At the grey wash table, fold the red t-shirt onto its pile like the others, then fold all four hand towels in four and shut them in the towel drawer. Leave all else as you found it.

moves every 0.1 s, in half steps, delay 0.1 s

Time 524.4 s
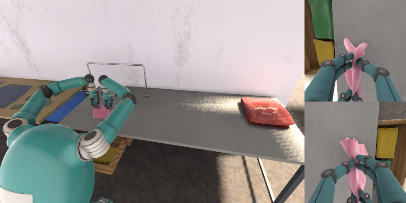C534 R412676504500600500476500403001t500492645i512510647m488510646e463629451 L384676511500600501524499597004t500510646i512490646m488489646e314625485

R526490465 L526490465498500498500
R526492461 L525492459
R525494455e544492472 L525494455
R522498453 L525496455
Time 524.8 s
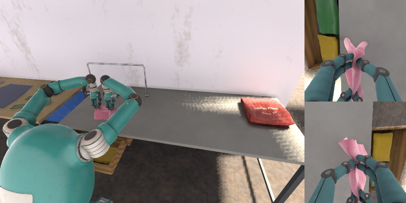C534 R419674494500600500476500403001t500492645i512510647m488510646e472628446 L391674501500600500524500597004t500510646i512490646m488489646e317624485

R519500460 L521498460
R515500467 L515500467
R510498476 L510500478
R506500487 L506500487
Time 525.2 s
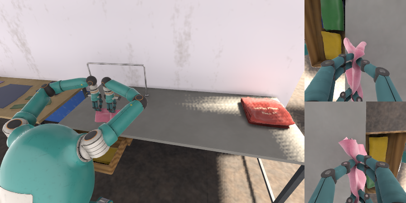C534 R422674487500600500476500403001t500492645i512510647m488510646e479628441 L394674494500600500524500597004t500510646i512490646m488489646e319623485

R503500495 L503500493
hold
R500500500
hold
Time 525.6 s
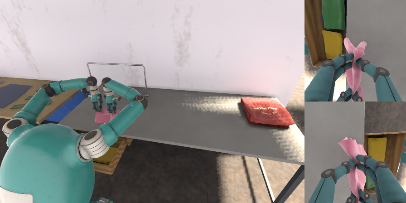C534 R422674487500600500476500403001t500492645i512510647m488510646e479628441 L394674494500600500524500597004t500510646i512490646m488489646e319623485

hold
B498500500
B491501500
B480502500
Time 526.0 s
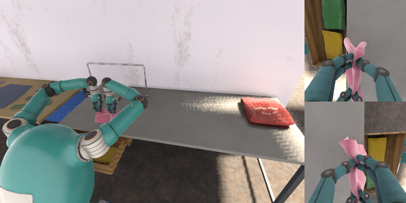C534 R421675485500600499476499403001t500492645i512510647m488510646e479628439 L393675492500600499524501597004t500510646i512490646m488489646e319623483

L497498494502500500500 B466504500
B454505500
B446505500
B441506500
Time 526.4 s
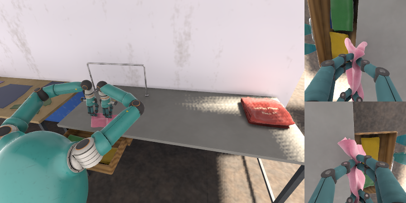C534 R415674468500600500476500403001t500492645i512510647m488510646e472628422 L387674475500600500524500597004t500510646i512490646m488489646e312623466

B440506499
B443506499
B448506500
B456505500
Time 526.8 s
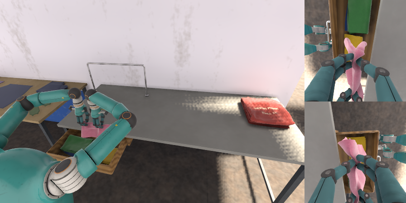C534 R405674440500600500476500403001t500492645i512510647m488510646e464628397 L377674447500600500524499597004t500510646i512490646m488489646e304623442

B467503500
B480502500
hold
hold
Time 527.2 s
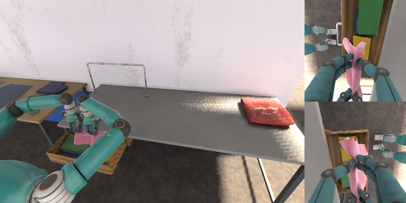C534 R403674433500600500476500403001t500492645i512510647m488510646e460628388 L375674440500600501524499597004t500510646i512490646m488489646e300623432

hold
hold
hold
hold
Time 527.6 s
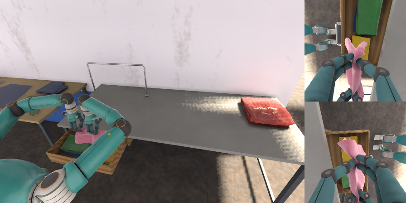C534 R403674434500600500476500403001t500492645i512510647m488510646e460628388 L375674441500600500524500597004t500510646i512490646m488489646e301623433

hold
hold
hold
hold
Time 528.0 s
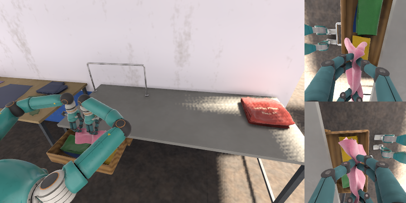C534 R403674434500600500476500403001t500492645i512510647m488510646e460628388 L375674441500600500524500597004t500510646i512490646m488489646e300623432

hold
hold
hold
hold
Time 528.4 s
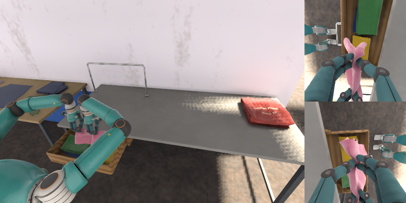C534 R403674434500600500476500403001t500492645i512510647m488510646e460628388 L375674441500600500524500597004t500510646i512490646m488489646e300623432

hold
hold
hold
hold
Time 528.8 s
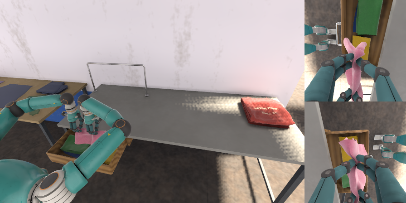C534 R403674434500600500476500403001t500492645i512510647m488510646e460628388 L375674441500600500524500597004t500510646i512490646m488489646e300623432

hold
hold
hold
hold
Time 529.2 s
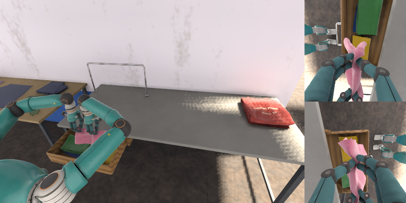C534 R403674434500600500476500403001t500492645i512510647m488510646e460628388 L375674441500600500524500597004t500510646i512490646m488489646e300623432

hold
hold
hold
hold
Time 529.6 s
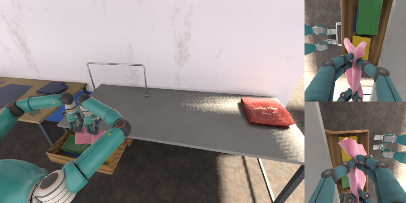C534 R403674434500600500476500403001t500492645i512510647m488510646e460628388 L375674441500600500524500597004t500510646i512490646m488489646e300623432

hold
hold
hold
hold
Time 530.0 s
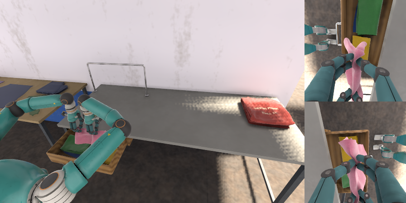C534 R403674434500600500476500403001t500492645i512510647m488510646e460628388 L375674441500600500524500597004t500510646i512490646m488489646e300623432

hold
hold
hold
hold
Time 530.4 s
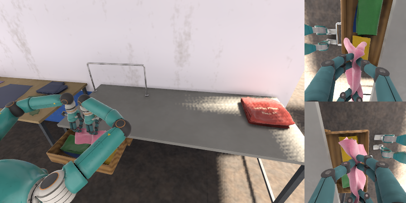C534 R403674434500600500476500403001t500492645i512510647m488510646e460628388 L375674441500600500524500597004t500510646i512490646m488489646e300623432

hold
hold
hold
hold
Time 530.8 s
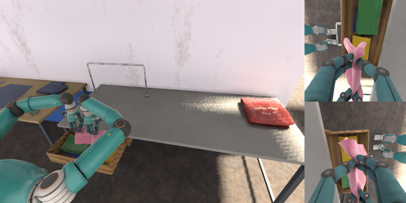C534 R403674434500600500476500403001t500492645i512510647m488510646e460628388 L375674441500600500524500597004t500510646i512490646m488489646e300623432

hold
hold
R499500496 L499500496
R498500490 L498500490
R495502481 L495502481
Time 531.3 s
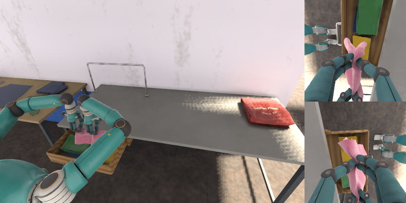C534 R403674433500600500476500403001t500492645i512510647m488510646e461628388 L375674440500600500524500597004t500510646i512490646m488489646e300623432

R493504473 L493504473
R491508463498500500500 L491506463498500500500
R488510455496500501500 L490510455496500501500
R487514451496500501500 L487514451496500501500
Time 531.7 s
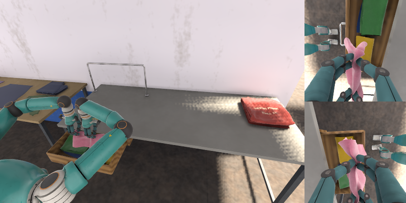C534 R401676424500600499476499403001t500492645i512510647m488510646e463629386 L373676431500600499524501597004t500510646i512490646m488489646e298624433

R487518447494500503500 L487516449494500501500
R487520447494500503500 L487520449494500501500
R487522449494500501500 L489522449494500503500
R487524449492500501500e507506495 L489524449492500503500
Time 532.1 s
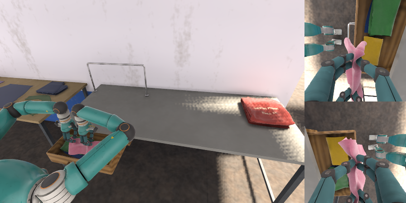C534 R398681412499600495476495403001t500492644i512510647m488510646e465632384 L370681419498600495524505597004t500510646i512490646m488488646e296626433

R487528449492500501500 L487528449492502501500
R488532453492500501500 L487534451492502501500
R489538459490500504500 L489538459490500502500
R494542475489500504500 L494540475489500504500
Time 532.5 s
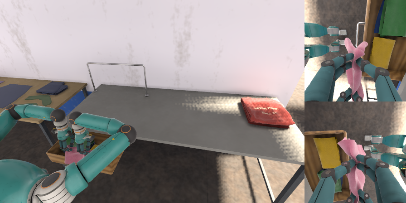C534 R396687403498599489476489404001t500492644i512511647m488510646e467635384 L367687410498599489524511596004t500510646i512490646m488488646e295630434

R499544492489500504500 L498542490489500504500
R501546506486500502500 L501548506488500502500
R505548515486500502500i500489495 L503550516486500502500
R506546525489500504500 L504546524486500502500
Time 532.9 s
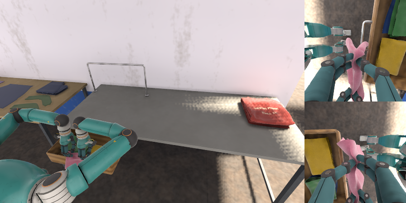C534 R396699404495597478476478405001t500492644i512511647m488510646e466642384 L367699411495598479524522595004t500509646i512489646m488488646e296638434

R509540529489500504500 L507540529486500502500
R510532535488500502500 L509532537489500504500
R512526543488500502500e482512513 L510526543489500504500
R513524551490500504500e480510516 L513524549490500502500
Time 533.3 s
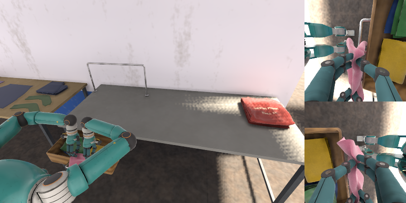C534 R398706412493595469477468408001t500493644i512511647m488511646e463647386 L370706419492595469523532592003t500509645i512489647m488488646e299644434

R513524553492500503500e478512516 L513524553492500501500
R513526553 L511526553
R513524553 L513524551500500500500
R512524547 L510526547
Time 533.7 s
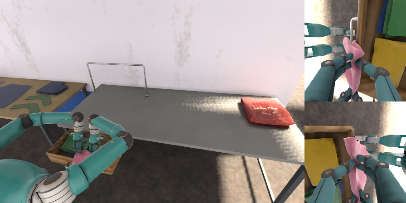C534 R401711424491594466477465409001t500493644i512511647m488511646e458650390 L373711431492594466523535591003t500509645i512489647m488488646e304648433

R512522545 L510522545
R510518537 L509518537
R507514529 L507514529
R505510519 L505510519
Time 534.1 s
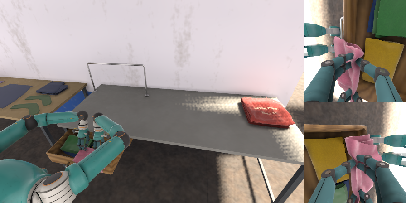C534 R403715431491594466477465409001t500493644i512511647m488511646e454652393 L374715438492594467523534591003t500509645i512489647m488488646e309650433

R502506512 L504506511
R501502506
L500500502
hold
hold
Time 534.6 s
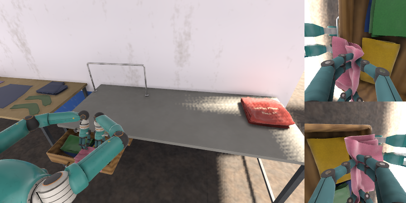C534 R403716432492594467477466409001t500493644i512511647m488511646e453653393 L375716439492594467523534591004t500509645i512489647m488488646e310650432

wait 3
R500502502 L500502502
R501504506 L501504506
R502508512502500498500 L502508512
R505510517 L505510517502500500500
R506514523504500499500 L506514523504500499500
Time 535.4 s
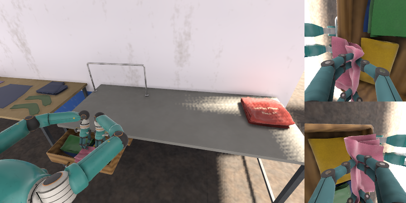C534 R403717434492594468477467409001t500493644i512511647m488511646e451653394 L375717441492594467523534591003t500509645i512489647m488488646e312651432

R507518527506500499500 L507516527506500499500
R509520529508500499500 L507520529508500499500
R509520531508500499500 L507520531508500497500
R507520529508500497500 L507520529510500496500
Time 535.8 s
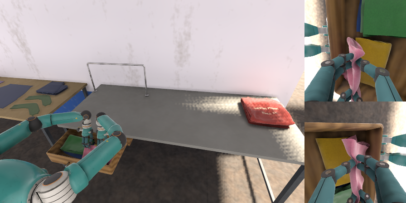C534 R405721441493596472477471407001t500493644i512511647m488511646e449655395 L377721448493596472523529593004t500509645i512489647m488488646e315652431

R507520527510500496500 L507522527510500498500
R507520527512500498500 L505522528510500498500
R507522527512500498500e494500503 L505522528512500498500
R506522525511500496500 L506522525514500498500
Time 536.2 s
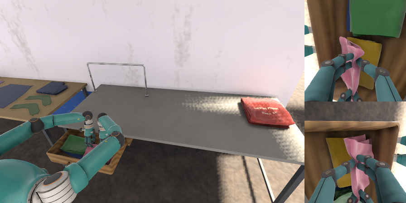C534 R407726447495598479476478405001t500492644i512511647m488511646e446656396 L378725454494598479524522595004t500509646i512489646m488488646e318654430

R506520525513500496500 L506522523513500496500
R506520523516500497500 L506520523513500496500
R506518521514500498500 L504520524516500497500
R508518521513500496500 L504518522516500497500
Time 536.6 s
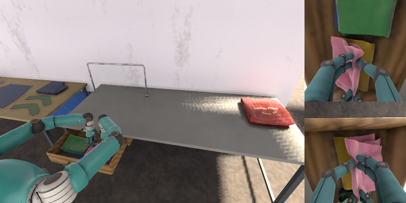C534 R408731453497599490476489404001t500492644i512510647m488510646e446657396 L380731460497599490524510597004t500510646i512490646m488488646e318655430

R505516519515500495500 L503516520513500496500
R503512516514500498500 L503512516513500496500
R504508511512500498500 L504510511511500496500
R503506508508500499500 L503506508508500499500
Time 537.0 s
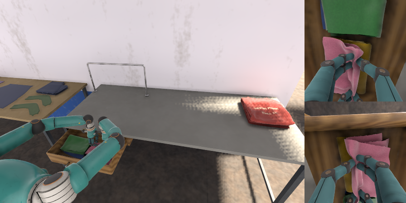C534 R409734457500600500476500403001t500492645i512510647m488510646e447658395 L381734464500600500524500597004t500510646i512490646m488489646e317656430

R501506504504500499500 L501504504504500499500
hold
R500500500
hold
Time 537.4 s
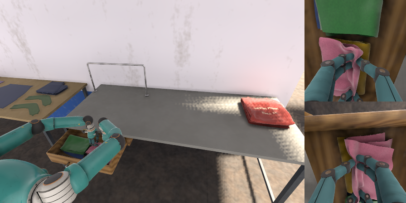C534 R409734458500600501476501403001t500492645i512510647m488510646e447658395 L381734465500600501524499597004t500510646i512490646m488489646e316656430

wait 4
R500500502
hold
hold
hold
R500500500502500500500 L500500500502500500500
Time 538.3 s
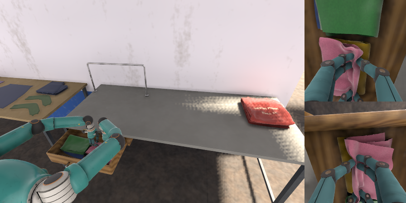C534 R409734458500600501476501403001t500492645i512510647m488510646e447658395 L381734464501600501524499597004t500510646i512490646m488489646e316656430

Lm500509497
R502502500504500497500t500507497i500493497m500494498 L500500502504500499500t500490495i500507498m500507498
R500502500506500497500t500499499i500499499m500500499 L500502502506500499500t500499498i500501500m500501500
R500500500506500499500t500492501i500505500m500505501 L500502502506500499500t500506499i500495500m500496500
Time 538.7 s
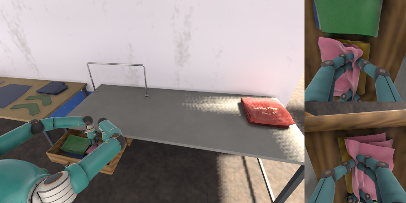C534 R409734458502600504476504403003t500491645i512511647m488510646e448658395 L381734465501600504524496597005t500512646i512490646m488489646e315656430

R500500502504500499500t500494501i500504500m500504501 L500500502506500499500t500504499i500496500m500497500
R500500502504500499500t500489500i500510500m500509500 L500500502506500499500t500509499i500489500m500491500
R501500504506500499500t500494500i500505500m500505500 L500500502506500499500t500506500i500492501m500494501
R503502504506500499500t500491500i500509500m500509500 L501500504506500499500t500510500i500490501m500491501
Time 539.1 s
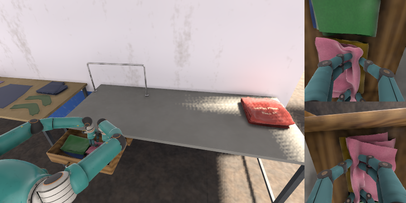C534 R410734459502600508476508403021t500480645i512518647m488518647e449658394 L381735465502600509524491597022t500520645i512481646m488482646e314656431

R501502504506500499500t500497500i500503500m500504500 L501500504t500504500i500496500m500495500
R501500504506500499500t500493500i500508500m500508500 L501500504506500497500t500506500i500494500m500493500
R501500504506500497500t500497500i500504500m500504500 L501500504508500497500t500503500m500496500
R501500504510500496500t500495500i500506500m500505500 L501500506510500498500t500504500i500495500m500495500
